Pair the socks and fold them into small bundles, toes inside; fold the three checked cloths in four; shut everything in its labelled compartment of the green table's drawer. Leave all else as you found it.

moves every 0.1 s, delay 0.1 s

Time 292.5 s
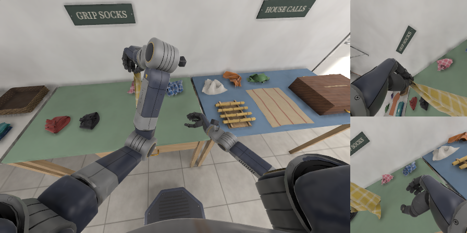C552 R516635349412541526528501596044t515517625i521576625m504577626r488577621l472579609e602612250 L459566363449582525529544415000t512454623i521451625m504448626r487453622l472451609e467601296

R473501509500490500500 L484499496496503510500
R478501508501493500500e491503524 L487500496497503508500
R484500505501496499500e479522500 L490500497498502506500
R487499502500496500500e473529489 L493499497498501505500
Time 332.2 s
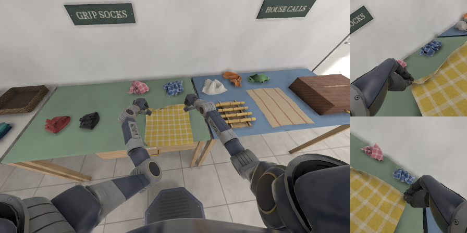C552 R520652398476590537477458588000t519546623i522554627m505539621r488547621l472549610e570622284 L451651389515590541498542409000t511454623i521451625m504447627r487453622l472451609e472619274

hold
hold
Re495502500
Re488505497
Re483507496
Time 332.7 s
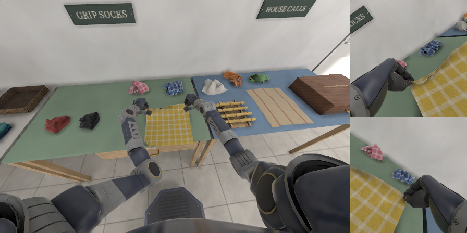C552 R520651398476590537477458588000t519546623i522554627m505539621r488547621l472549610e569622284 L451651389515590541498542409000t511454623i521451625m504447627r487453622l472451609e472619274

Re483506496
Re483505497
Re483504497
Re484504498
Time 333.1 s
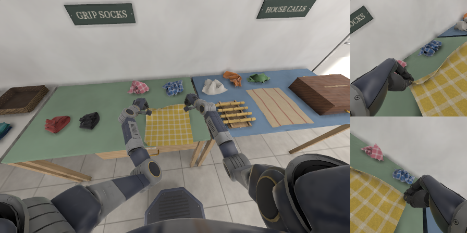C552 R520651398476590537477458588000t519546623i522554627m505539621r488547621l472549610e562625282 L451651389515590541498542409000t511454623i521451625m504447627r487453622l472451609e472619274

Re484503498
Re484502498
R500498497500501500500e486502497 L500498498
R501495491e491504493 L501495494500501500500
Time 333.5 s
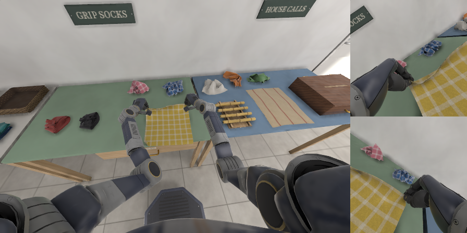C552 R520652398476590537478458588000t519546623i522554627m505539621r488547621l472549610e555627281 L451651389515590541498542409000t511454623i521451625m504447627r487453622l472451609e472619274

R502490485501501500500 L502491489
R503487477501502500500 L502488484501502500500
R504486472 L502486480501503500500e503505488
R503487469500502500500 L502487478
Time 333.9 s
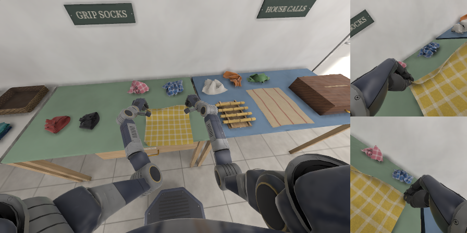C552 R521647390477590538480457588000t519546623i522554627m505539621r488547621l472549610e552630274 L452647383516590542495543410000t511454623i521452625m504447627r487453622l472451609e473621270

R503489469500503500500 L503490477500502500500
R502492469500503500500 L502492476500503500500
R502494470501502500500 L501494475501503500500
R502497470501501500500 L502498474
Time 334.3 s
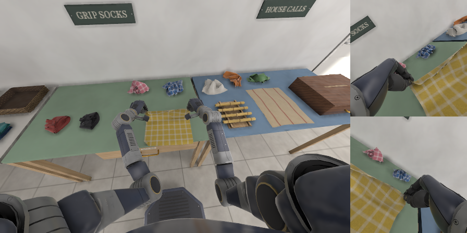C552 R523643377479589540483457589000t519546623i522554627m505539621r488547621l472549610e551633263 L453643374517589542492543410000t511454623i521452625m504447627r487453622l472451609e473624263

R502500469502501500500 L502500472502501499500e490512470
R502503468503501500500 L502504470504501499500
R501505469504501501500 L501506469504501500500
R500506474504501501500 L500507473503500500500
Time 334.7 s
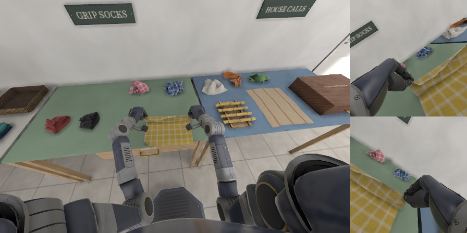C552 R524644364479588543485453587000t519546623i522554627m505539621r488547621l472549610e550634248 L453644362518587545491547412000t511454623i521452625m504447627r487453622l472451609e466630248

R500507480504500500500 L500507479503499500500
R501507483503500500500 L499506483504499500500
R501509481503500500500 L499507482505500501500
R500510479505500500500 L500511479505500500500
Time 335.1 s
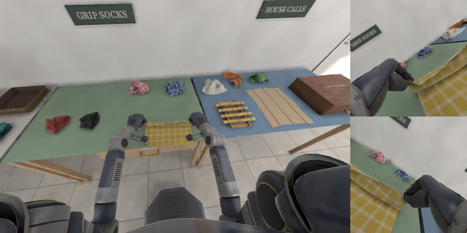C552 R524647355479585548486449585000t519546623i522554627m505539621r488547621l472549610e549633235 L453646353517585550491552415000t511454623i521452625m504447627r487453622l472451609e439634231

R501511479506501500500 L501516478505500499500
R502512481506501500500 L502519479506500500500
R502514482506500500500 L502521482506500501500
R502514484506500501500 L502521484505499500500
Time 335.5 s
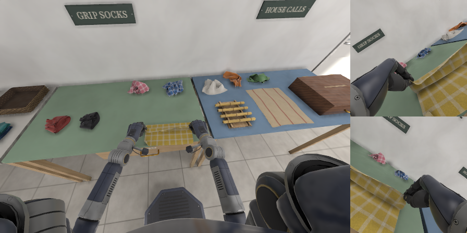C552 R524652347479580556486441580000t519546623i522554627m505539621r488547621l472549610e550629223 L453654345516580558492559420000t511454623i521452625m504447627r487453622l472451609e424629220

R502515485506501501500 L501520485505499500500
R502514485506501500500 L501518485506500500500
R502513484505501500500 L501514484506500501500
R501513485505501500500 L500510484505500501500
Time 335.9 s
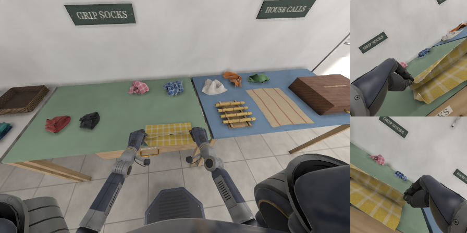C552 R525658341480575563487434574000t519546623i522554627m505538620r488547621l472549610e562625217 L454662338516575564492566425000t511454623i521452625m504447627r487453622l472451609e426627213

R501512485505501500500 L500508485504500500500
R501511485504500500500 L500508485504499500500
R501510486504500500500 L501506487505499500500
R501510487504501500500 L501505487504500500500
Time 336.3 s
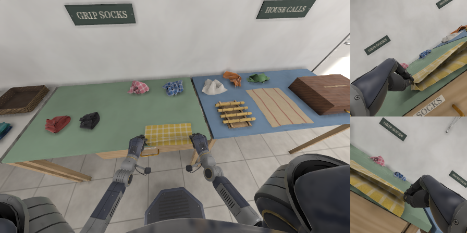C552 R525663335480571568487429570000t519546623i522554627m505538620r488547621l472549610e572622216 L454665332515570570493571430000t511454623i521452625m504447627r487453622l472451609e427625208

R500508489504501501500 L500503489503500500500
R500506492503500501500 L500501492503500500500
R500504495e506499503 L500500496
Re504499502 L500500498
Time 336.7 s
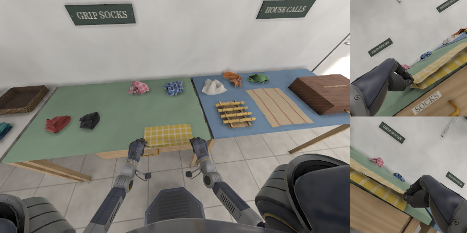C552 R525666331480567572489426566000t519546623i522554627m505538620r488547621l472549610e575621216 L454666329515567573493574433000t511454623i521452625m504447627r487453622l472451609e428624205

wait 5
R500500500
hold
R500500500
hold
hold
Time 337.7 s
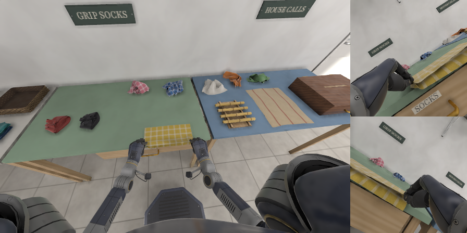C552 R525667331480567571489426566000t518546623i522554627m505538620r488547621l472549610e576621217 L454667328515567573493574433000t511454623i521452625m504447627r487453622l472451609e427624204

R501499499498500499500t501526486i498480492m500502501r499501500l500501500 L500499499498500500500t508473486i498516492m500511494r500499500l500499500
R501499499496500499500t499511494i499492497m500510503r499508501l498508501 L500498499496500500500t506488494i500504497m500500498r500492500l499493501
R500498498496500499500t497488501i500506500m499526506r499516501l498517501 L500498498496500500500t505512501i500486502m500489499r500482500l499482501
R500498498496500499500t498481502i501513500m499528506r500518500l500519500 L500498498496500501500t504522502i500479501m501485499r499480500l500480500
